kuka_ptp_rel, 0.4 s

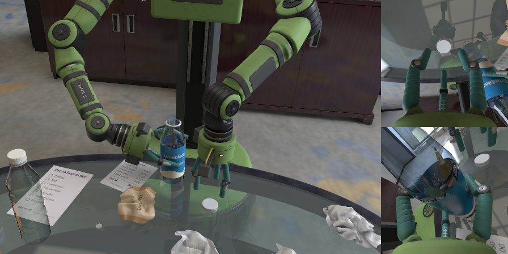R joints 44 32 -87 66 -18 46 -123, 443 5 72, 1 97 -26, 100 -1 0, 85. L joints 82 13 -119 60 -81 60 62, 552 97 75, -1 -1 -100, 27 -96 1, 62. Torso joints 536. Camera 1234 90 666, -84 -6 -54, -11 99 5

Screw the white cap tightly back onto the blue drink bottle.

R: PTP_REL {A1 0.00, A2 -0.02, A3 0.01, A4 -0.07, A5 0.01, A6 0.05, A7 0.00}
R: GRIP(79.1)
L: PTP_REL {A1 -1.06, A2 -0.68, A3 -0.01, A4 -1.49, A5 -0.03, A6 -0.19, A7 -2.04}
